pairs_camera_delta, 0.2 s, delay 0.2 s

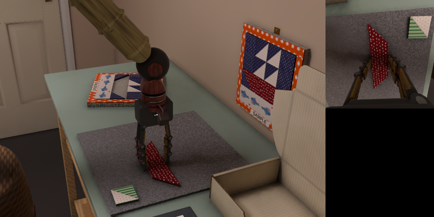R -22 138 1081, 1 89 45, -93 17 -31, 56. Base. Camera 653, 0 -89 -46

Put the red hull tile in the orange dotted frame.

position x=-4 y=-47 z=-10 rotation rx=+0.9 ry=+2.2 rz=-2.9 grip=-10 | base forward=+0 left=+0 turn_left=+0.0
